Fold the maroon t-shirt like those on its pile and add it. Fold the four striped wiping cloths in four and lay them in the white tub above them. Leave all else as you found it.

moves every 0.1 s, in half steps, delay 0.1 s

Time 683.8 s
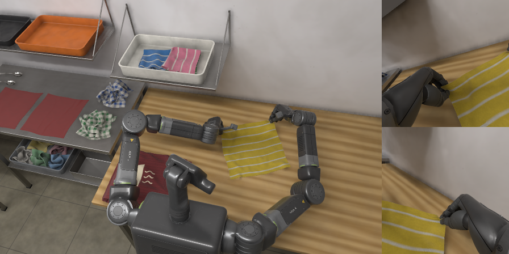C552 R567806492457589514497483599000t514542626i520551626m504548626r488547622l473549609e584792386 L507806479524596517508516402000t515455622i522442625m504447623r487448622l472446609e422739444

R507484452502496500500 L507486456504498500500
R507482452504496500500e525500458 L507484456504498500500
R505484448504496500500 L505486454504498500500
R507488446504496500500 L505488452504498500500
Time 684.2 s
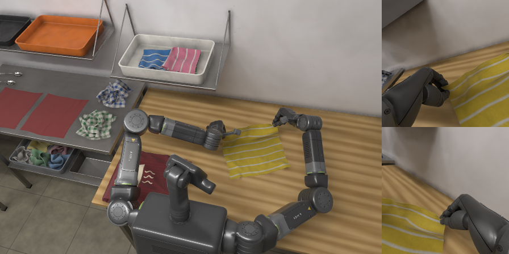C552 R569803483457589515495481598000t514542626i520551626m504548626r488547622l473549609e589793378 L508803470524595520510518402000t515455622i522442625m504447623r487448622l472446609e425735442

R507494446502494500500 L505494452504498500500
R507496448504494500500 L507498454504498500500
R505502448504494500500 L507502454
R505506448504494498500 L505508454502498500500
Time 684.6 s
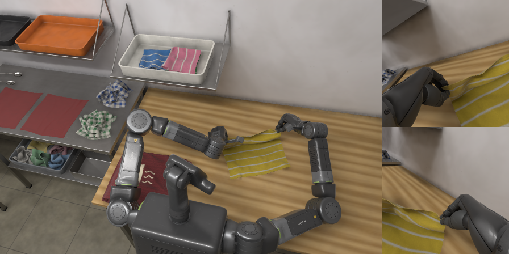C552 R571802472456589516492478597000t514542626i520551626m504548626r488547622l473549609e593794368 L510802461523594523511521403000t515455622i522442625m504447623r487448622l472446609e429734440

R505512450502492498500 L505514454504498500500e534500490
R505516452502492498500 L505520456e536500489
R507520454504494498500 L505520458504498500500e538508491
R507522454504494498500 L505522458e536524499
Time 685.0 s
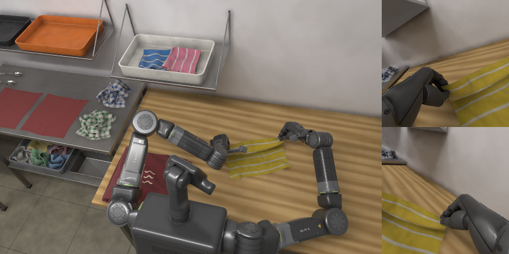C552 R572805463457589516487477596000t514542626i520551626m504548626r488547622l473549609e596796358 L512805453523594525512523403000t515455622i522442625m504447623r487448622l472446609e436734439

R505524456504494498500 L505524460502498500500e530538508
R503528458504494498500e504500472 L503530462e530552514
R503532458504496498500e507496450 L503532462502498500500e530560514
R505534458504496498500 L505534462e530564512
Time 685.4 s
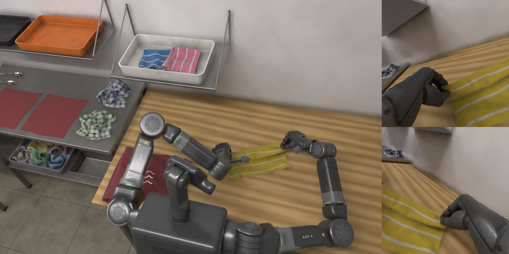C552 R574811454457589517483474595000t514542626i520551626m504549626r488547622l473549609e597796348 L513811445522594527513525404000t515455622i522442625m504447623r487448622l472446609e441743441

R505534458502496498500 L505534462e530564508
R505530462502494498500 L505532464e528560504
R502524468 L502526470e524554502
R502518476 L502518476e518540500
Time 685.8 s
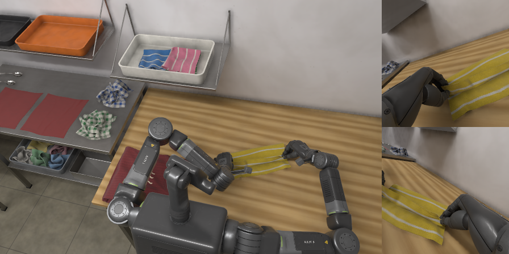C552 R575818447458589517480472594000t514542626i520551626m504549626r488547622l473549609e599794339 L514818438522593528514525404000t515455622i522442625m504447623r487448622l472446609e446755442

R500508488500498500500 L500510486e512524498
L498502494
R498498498 Lm500501500
hold
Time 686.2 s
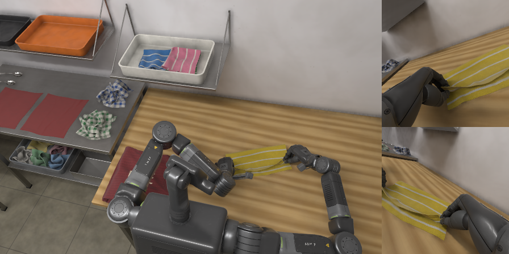C552 R576820444458589517479472594000t514542626i520551626m504549626r488547622l473549609e599794338 L514820436522593528514525404000t515455622i522442625m504447623r487448622l472446609e447758442

hold
Li499512496
hold
R498498500 Lt502487495
Lm501501500l500501500
Lr500501500
Li498513495m500502499
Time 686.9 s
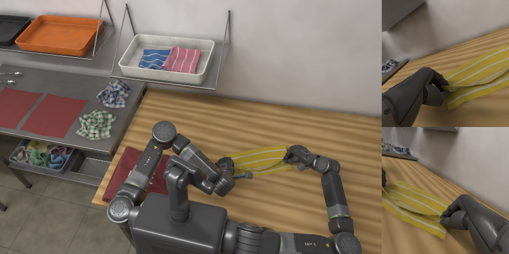C552 R576820445458589517479472594000t514542626i520551626m504549626r488547622l473549609e598794338 L514820436522593528514525404000t514453622i522442626m504447623r487448622l472446609e447758442

Lt503488494l500501500
hold
R498498498t503523491i500486495m501494497r500501500l500501500 L498498498t503490496i499512496m500501500l500499500
R498498496498500500500t502511495i501496498m500500498r500505500l499505500 L498498496498500500500t502498499i499507497m500498501r500497500l500496500e498514504
R500496494496500498500t501503498i501500499m500502499l500504500 L498498494496502500500t501510502i499500499m500493502r500492500l500494500e494522508
R500496494494500498500t500494499i500506500m500510500r500506499l500509500 L498498496496504500500t501513503i499498500m500492502l500492500e490526510
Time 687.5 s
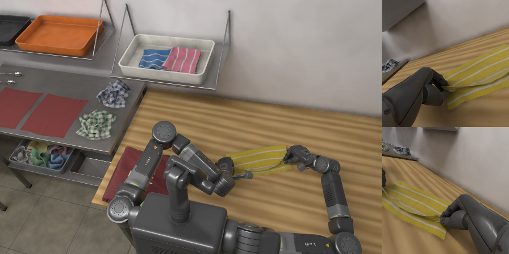C552 R576820444458589516479473594000t515541626i521550625m504549625r488550622l472551609e599794338 L514820436522594527513525404000t514454621i521442626m504446624r487447622l472445609e447760443

R498496494494500498500t501499499i500508501m500505500r500504500l500505500 L500498494496504498500t501515503i500496500m500493501r500492500l500493500e492522508
R498496492494500500500t502494499i500512499m501510500r500508500l500509500 L500498492494504498500i500495501m500495501r500494500l500494500e492522506
R500498490496500500500t501498499i500505499m500502500r500504500l500503500 L500498488t500506500i500495500m500496500r500494500l500495500e498524504
R500498490496500498500t500493500i500506499m500506500r500508500l500507500 L498498490496504500500t500503500m500497500l500496500e496524504
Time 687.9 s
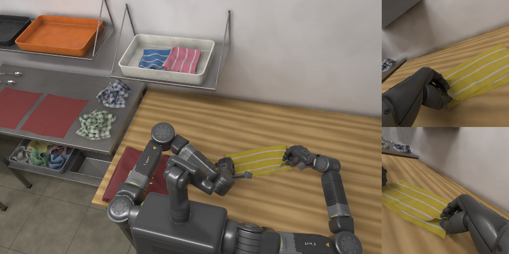C552 R576820443459590513479477595007t515537624i521559625m504558625r488557622l472560609e599793338 L515820434523594523511521403016t515469625i521438626m504438625r487438622l472436609e445764444

R500498490494500498500t500496500i500502500m500503500r500504500l500504500 L498500490494504500500t500503500i500496500m500496500r500496500l500496500e496520504
R498496490t500492501i500507501m500508500r500508500l500508500 L498498490t500503500l500497500e498512502
R500496490496500500500t500495500i500504500m500504500r500505500l500505500 L498498490494502500500t500504500i500496500m500496500r500496500l500496500
R500496488496500498500t500493500i500506500m500506500r500507500l500506500 L500498488496504500500
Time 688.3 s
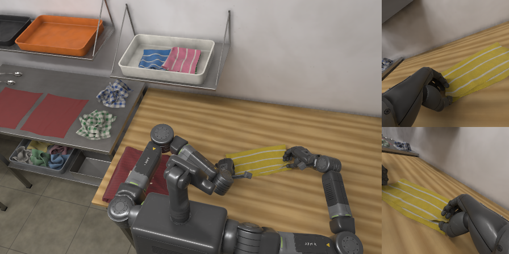C552 R576820441459591510479480596019t515530625i521564625m504564625r488564621l472567609e599792337 L515820432524595520509518402024t515472624i521434626m504434625r487433622l472432609e444767445

R500492488494504498500t500496500i500503500m500503500r500503500l500503500 L500492488494506498500t500504500i500497500m500497500r500497500l500496500
R498484486494510496500t500496500i500504500m500504500r500504500l500504500 L500484486494512498500i500498500
R498470486494518494500t500496500i500504500m500504500r500503500l500504500 L498472488494518500500t500504500i500496500m500496500r500496500l500496500
R498460486492526492500t500496500i500504500m500504500r500504500l500504500 L500462490492528500500
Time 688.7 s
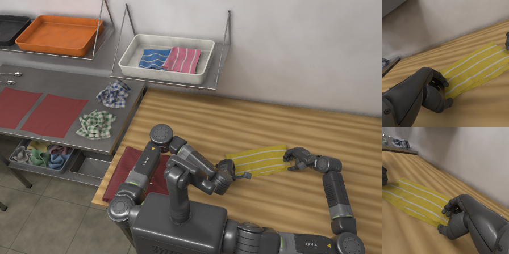C552 R577818439461592508483484597029t515525624i521569625m504569625r488570622l472572609e600788334 L515818430525596514503514401031t515476624i521430625m504430625r487430622l472427609e442766446

R498458490492532492500t500496500i500504500m500504500r500504500l500504500 L502460496492534500500t500504500i500496500m500496500r500496500l500496500
R496462494494532494500t500496500i500503500m500503500r500504500l500503500 L504462504494536498500e450478513
R496466500496532496500t500496500i500504500m500504500r500504500l500504500 L506466514498536498500t500504500i500496500m500496500r500496500l500496500e448480513
R494468504496532496500 L508468524498538498500e442486513
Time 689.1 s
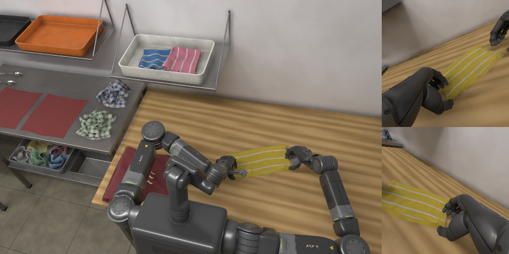C552 R577811437468594511502489599039t515520624i521574625m504574625r488575622l472576609e601782331 L516811429528596504481510402039t515480624i521426625m504426625r487425622l472423609e432762448

R494472508496532496500t500496500i500504500m500504500r500504500l500504500 L510472532498538498500t500504500i500496500m500496500r500496500l500496500e440496513
R492474512496530494500 L511472544498538496500e440502511
R492478514498528494500t500497500i500503500m500503500r500503500l500503500 L509478546498534496500t500503500i500498500m500497500r500498500e446506509
R494484516498522496500 L507486542498526498500l500499500e462508505
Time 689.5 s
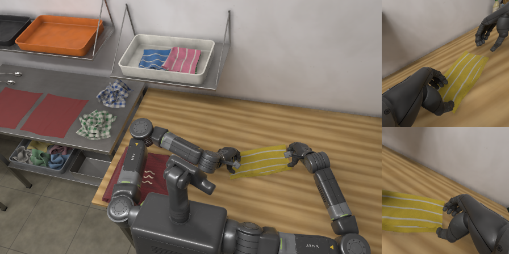C552 R576806439474595515523491597047t515516624i521578625m504578625r488579622l472581609e601783335 L519806436529596495457509410047t514484624i521422625m504422625r487421622l472419609e421761450

R496488512500514498500 L506490530500518498500i500499500e478504502
L502494512500508498500
R496498500500502500500
R496498498
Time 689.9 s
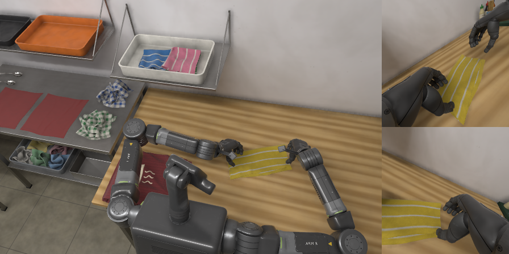C552 R576805441476596517531491595049t515515624i521579625m504579625r488580622l472582609e601785337 L520805441529595492447509415050t514485624i521421625m504420625r487421622l472419609e417762451

L498498500
Rt500499500 L500498502500500500500r500499500l500499500
R488498496500506500500 L506498508500508500500
R474498494500512500500t500498500i500501500m500501500r500501500l500501500 L516498516500516500500t501502500i500498500m500499500r500498500l500499500
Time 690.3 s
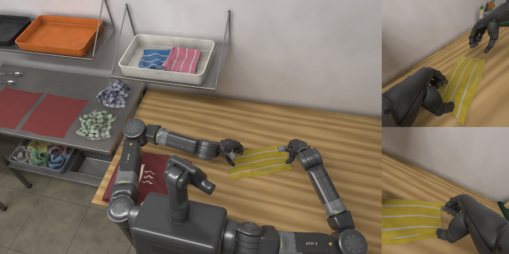C552 R576805441476596517532491594050t515515624i521579625m504579625r488580622l472582609e601785338 L520805441529595492447509416050t514485624i521421625m504420625r487420622l472418609e417762451

R458498491498520500500 L528498528500524500500
R450498491498526500500t500498500i500502500m500502500r500502500l500502500 L536500535500532502500t500502500i500498500m500498500r500498500l500498500
R446500489498530500500 L539502539500538502500
R448502491500530500500t500498500i500502500m500502500r500502500l501502500 L539502537502538500500t500502500i500498500m500498500r500498500l500498500
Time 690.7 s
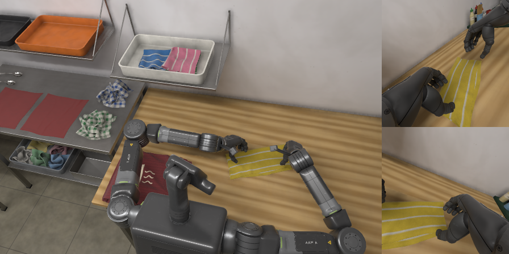C552 R568805440479596519545492589053t515513624i521581625m504581625r487581622l472584609e600787342 L526805447526596486433507426053t515487624i521419625m504419625r487418622l472416609e419764451

R450504491500530500500 L538502535502538500500i500499500
R454504491498530500500t500498500i500502500m500502500r500502500l500502500 L534504530502538500500t500502500i500498500m500498500r501498500l501499500
R458504493498530500500 L530504528502538500500
R458506495498530500500t500498500i500502500m500502500r500502500 L528506526502538500500t500502500i500498500r500498500l500498500
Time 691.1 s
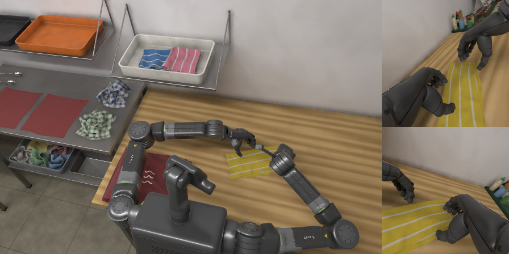C552 R560806438483596523563493577057t515511624i521582625m504583625r487583622l472586609e598793353 L534806454521596481416507446057t515489624i521417625m504417625r487417622l472415609e424768451

R462508495498528500500l500501500 L526508522502538500500
R466508496498528500500t500498500i500502500m500502500r500502500l500501500e479516562 L526508520502536500500t500502500i500498500m500498500r500498500l500498500
R468508496498530500500e481506558 L524510518502538502500
R470510498498530500500t501498500i500502500m500502500r500502500l500502500e483496556 L520510514502538502500t500502500i500498500m500498500l500499500
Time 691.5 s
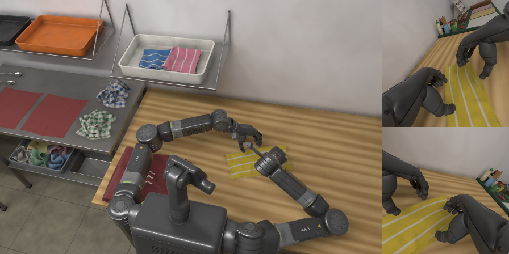C552 R553808438488596525577494563060t514509624i521584625m504585625r487585622l472587609e594796365 L539808459515596477405507469060t515491624i521415625m504416625r487415622l472412609e433773449

R474512498498530500500e487482550 L516512512502538500500r500499500
R476514498498530500500t500498500i500502500m500502500r500502500e495452544 L514514508502538500500t500502500i500498500m500498500r500498500l500499500e560504479
R480512500498530500500e501426538 L512514506502538502500i500499500l500499500e564492473
R486512500498528500500l501501500e502418534 L510510504502538500500t500502500i500499500l500499500e568486469
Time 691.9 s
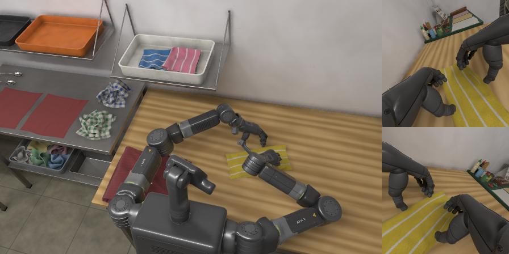C552 R548811438493596526589494546064t515507624i521586625m504587625r487587622l472589609e592788374 L542811461507596474400506495064t515493624i521413626m503414625r488413622l472411609e445774445

R488516498498526502500t500499500i500501500r500501500e498436530 L506516502502532500500
R492518500500522502500e494454524 L504518500502526500500
R494526502500514500500e496472514 L500526496500516500500
R496532504e498484506 L498532490
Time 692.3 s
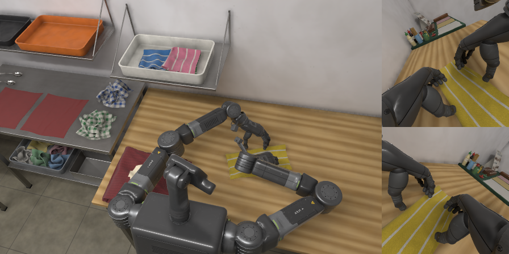C552 R547815438497596526595495531066t515506624i521587625m504587625r487588622l473589609e591777379 L544815462501596474401505516066t515494624i521413626m503413625r488412622l472410609e455775439

R496536504e500494502 L496536490
R498530504e500496500 L496530494
R498522502e500496500 L498522498
R498514500e500494500 L498516498
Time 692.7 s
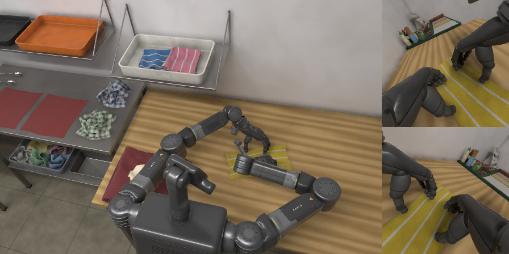C552 R547822439497596526595495530066t515506624i521587625m504587625r487588622l473589609e591776379 L544822460501596473402505517066t515494624i521413626m503413625r488412622l472410609e455778439

R498508498
R498506498t500502500i500498500m500498500r500498500l499500500 L496508496t500497500i500502500m501502500r500502500l500502500
Rt500506500i500496500r500493500l499495500 Lt500493500i500503500r500506500l500506500
Rt500512500i500493500m500496500l499495500 Lt501486500i500506500m500504500
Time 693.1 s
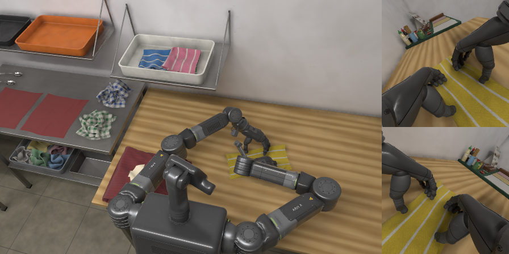C552 R547823439497596527595495530065t515507624i521587625m504587625r487587622l473587610e591775379 L544823460501596474402505517065t515494624i521414625m504414625r488413622l472412609e455778439

Rt501520499i499490500m500494500r500494500l500496499 Lt501478498i500510499m500506499r500506500l500504500
R498506498500500498500t501523497i499489499m500493499r500495500l500499498 L498506500500500498500t501477497i500511499m500507499r500505500l500503500
Rt500519497i500489499m500491499r500493500l500496498 L498506500t500482497i500511499m500508499r500508500l500506500
R496504498t499509498m500491499r500490500l499494499 Lt500493499m500508500r499511500l500509500
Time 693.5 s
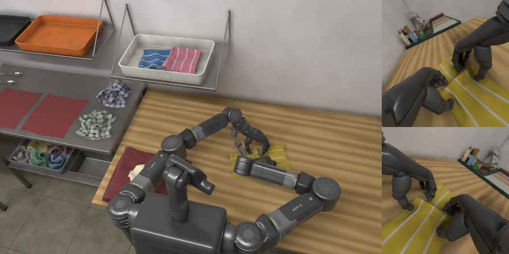C552 R547823439498596527595494530036t517527623i520575625m504581625r488581621l473580610e591776379 L544823460502597474402506517035t516472622i521425625m504421624r488418621l472418609e455779439

Rt499500500m500493500r500489500l500492500 Lt500501501m500506500r499512500l500509500
Rt499481503i500509501m500503501r500502500l500505500 Lt499504501m500504500r499501500l500507500
Ri500511501m500507502r499506500 Lt499504501m500503500r500501500l500505500
Ri500509501m500509502r499507500 Lt499504501l500504500
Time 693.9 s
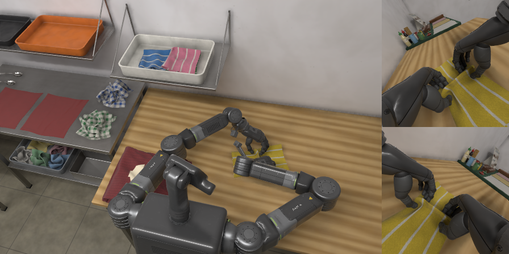C552 R547823439498596527595493530036t516524624i521575625m504576624r488576621l473578610e591776380 L544823460502597474402507517027t516471623i521430624m504428624r488424621l472428609e454779439

Rt499490500m500507501r499505500 Lt500504501i500499501m500501501r499500500
Rt498491500r500501500l500501500
R498498500500500500500t498492500 L498498500500500500500
Rt498493500r500499500 Li500501500m500501500l500501500
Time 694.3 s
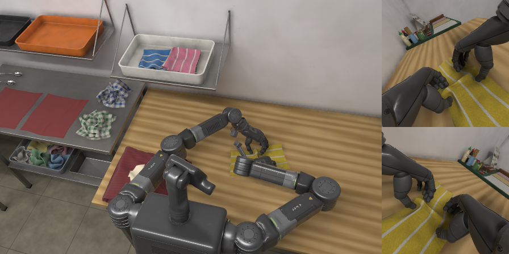C552 R547823439498596527595494530052t516514624i521581626m504582625r487582621l473583609e591776380 L544823460502597474402507517030t516473623i521429625m504429625r488424621l472431609e454779439

Rt498495500
Rt498497500
Rm499500500
Rt498499500
R496502496m499499500 L494500496
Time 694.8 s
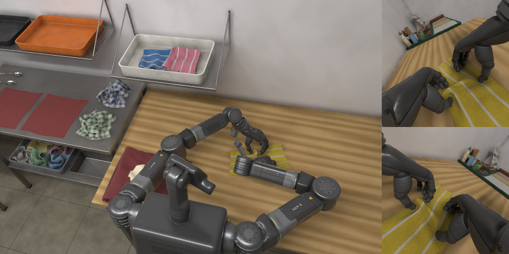C552 R547823439498596527595494529057t515510624i521581626m504583626r487582621l473583609e591776380 L544823461502597474402507517030t516474624i521430625m504429625r487424621l472432609e454779439

R496504492498500498500t498500500m500499500 L492502494t499502501r500502501l500498500
R496504492498498496500 L492504494498498500500i500499500r500504501l500495500
Rt498501500m500498500 Lt499503501r500505500
R498504496500500498500 Lr500505500
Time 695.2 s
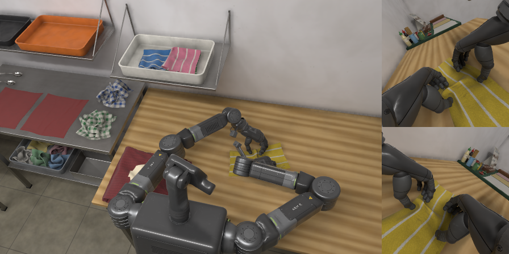C552 R547823438499596527595493530055t516511624i521581626m504582626r487582621l473583609e591776380 L544823460503596473402507516030t515475624i521429625m504429625r487426622l472428609e453779440

R498506498500500498500t497501500 L496504498500500500500t499503500r500504500
R498504498500500496500 L496504498500500498500t500504500r500503500
Rt496501500 Lt500503500l500501500
R498506498500500496500 L496504500498500498500t500499500i500501500r500505500l500504500
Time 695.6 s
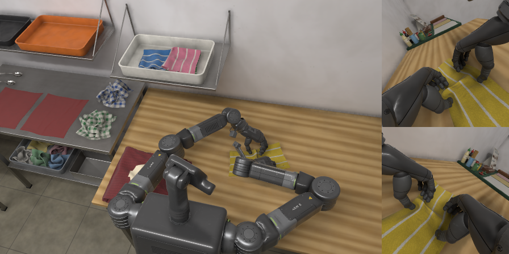C552 R546823438499596527595492530054t516512624i521581626m504581626r487582621l473583609e591776380 L544823460504596474402508517031t515475624i521429625m504430625r488429622l472427609e452780441

R500506496500500496500t496501500 L496504500498500498500t501491499i500505499m500502500l500505500
R500506496500500494500t496502500 Lt501484496i500509498m500504499
L496504498500500496500t501481495i500510498m500505499
R500506498500500494500 Lt501485495i499508498m500505498r500504500l500502500
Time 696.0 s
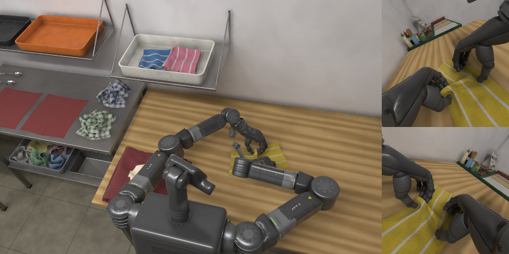C552 R546823438501596528595490530054t516512624i521581626m503581626r487582621l473583609e590776381 L544823460506596473402510517012t516461621i521437624m504433624r488433621l472432609e451781441

R500506496500500494500t495502500e494492508 L496504500498500496500i499506499m500505499r500505500l500503500
R500508496500500492500e496490508 Lt500495499r500505500l500504500
Rt495503500 L496504500498500498500i500504499m500503500r500504500
Lt500495499i500505499m500503500r500502499l501503500
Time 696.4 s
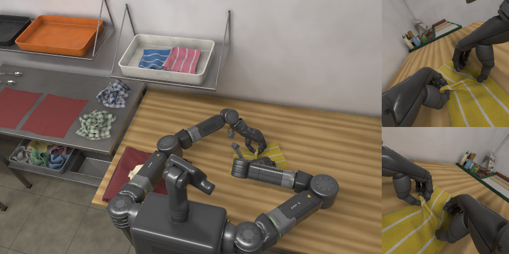C552 R546822438503596529595488529054t516512624i521581626m503581626r487582621l473583609e590774381 L544823460508596473402513517002t516456619i520440623m504438623r488436621l472436609e450781441

R500508498t494503500 Lt500494498i500506499m500503500r500502499l501503500
Rm501499500 Lm500503500
Rt498507500i500494500m501493500r500494500l500495500 Lt501493498i500507498m500503500r500501500l500502500
Rt499512500i500488500m500488500r500488500l500489500 Lm500504499l500502500
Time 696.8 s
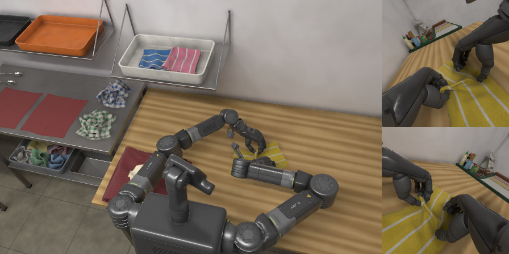C552 R546822438503596529595488529052t516512625i521579626m504579626r487581621l473582609e590774381 L544823460508596473402513517001t517456620i520441624m504440624r488437621l473439609e450782442

Ri500488500m500488500r500488500l500489500 Lt501492497i500508498
Rt499512500i500487500m500487500r500488500l500489500 Lt500491497m500504499l500502500
Rt498512500i500489500m500489500r500488500l500488500 Lt500492497
Rt498512500i500493500m500494500r500495500l500495500 Lt500492497
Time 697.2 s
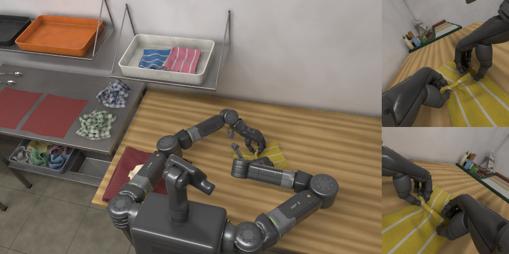C552 R546822438503596529595488530025t517523625i521563626m504563626r487565621l472567610e590774381 L544823460508596473402513517000t517456621i521441625m504440624r488437621l473441609e450782442

Rt498504499i500497499m500498499r500495500l500494500 L496502500t500493498l500501500
R500506498t499510497i500493498m500495498r500492500l500491500 Lt500495498i500507498r500500501
Rt500516495i499488497m500492498r500490500l500490500 Lt500496499i500506498m500503499
Rt500520493i499487496m500492498 Lt499497499l500501500
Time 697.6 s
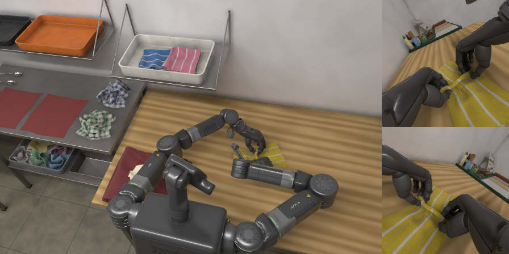C552 R547823438504596529595487529005t516536623i521555624m504557624r487557622l472557610e590774382 L544823460508596472402513517000t517456621i521441625m504440625r488437621l473442609e450782442

Lt500495498i500507498m500504499
Rt501513495i500491497m500496499r500496500l500498500 Lt500490496i499509497m500505499r500501500
Lt500489495m500505498
Rm500496499l500498500 Lt500488495i499510496
Rt501514495i499490497m500495499r501498499l501497500
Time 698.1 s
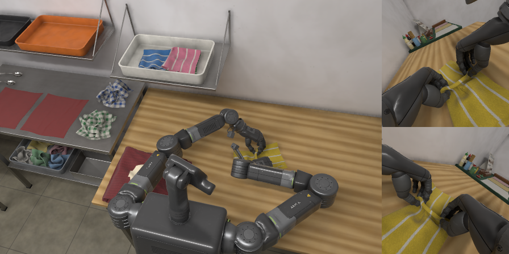C552 R547823438505596529595486530000t517539622i521553624m504553624r487551621l472553610e590774382 L544823460508596472402513517000t516456621i520441625m504441625r488437621l473443609e450782442

hold
Rt501515494i499489496
Rt501516494i499489496m501495498l500498499
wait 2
R498502498i499488495m500495498 L496500500
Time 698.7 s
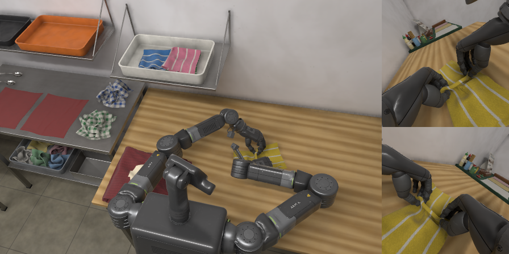C552 R547823438505596529595487529000t516538623i521552625m504552624r488550620l473549609e590774382 L544823460508596472402513517000t516456621i520441625m504441625r488437621l473443609e450782442

R498490498t501517493e504482498 L496488500
R500478498500498500500e502466496 L498476500500498502500e502480502
R500466498500498500500m501495498e504462494 L500464500r500501500
R500462498t500511497i499491497m501497499r500501501e504462492 L500460498m501505498r500501500l500501500
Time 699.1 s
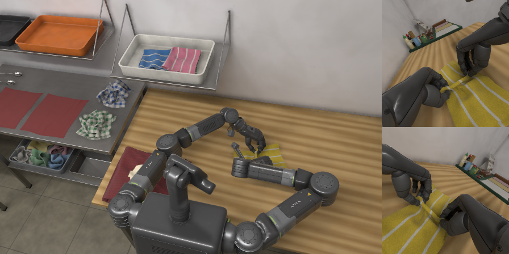C552 R547820438504596529594487530000t516538623i521552625m504551624r488550620l472549609e590769381 L544820461508596473402512516000t516456621i521441625m504441625r488438621l473443609e449779442

R502462498498498502500t500506499i500494498m500498500r499502501e502462490 L500462498500498500500
R502466500e502468490 L500466500r500501500
R500478500t500507498i500493498m500497499 L498480500
L498490498r500501500
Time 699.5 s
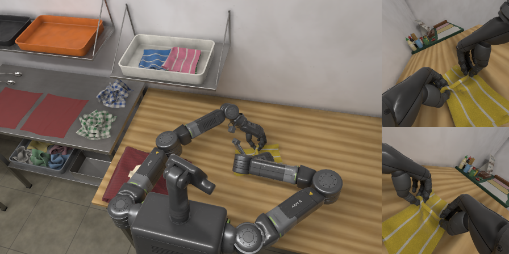C552 R548814438503596528594488531000t516538624i521552626m504551625r487551621l472549609e590763380 L544814460508596473402512515000t517456621i521441625m504441625r488439621l473444609e450775442

Rr500499500
Rt500508498m500497499 Lr500501500
hold
R498498498502502498500i499495498m500498499r500501500l500501501 Lr500501500
R498498496502506498500t499506499i499498499m500500499r500502500l500504501e494494508
R498500496500506498500t499498500i500509501m500507500r500508500l500510500e494486508 Lr500501500
